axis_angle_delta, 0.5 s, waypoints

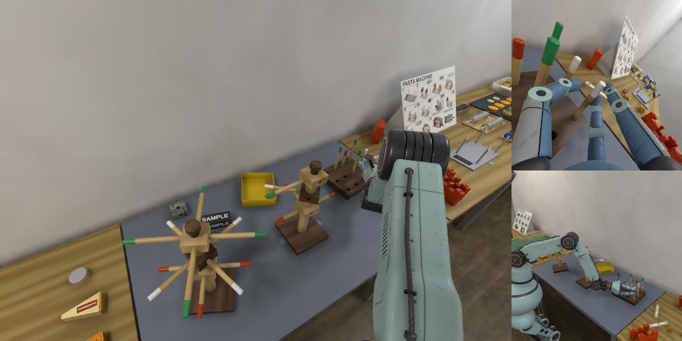R 456 -610 110, 60 -80 -11, -79 -60 7, 31, tips 0 -34 147, 14 13 156, -15 8 156. Base. Head -29 42. Camera 46 170 730, 65 -35 -67, -48 -88 0

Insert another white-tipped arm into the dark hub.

position: 0.0 0.0 0.0; gripper: 2.5; thumb: 0.0 0.8 0.0; index: 0.0 0.0 0.0; middle: 0.0 0.0 0.0
head: 0.2 0.0
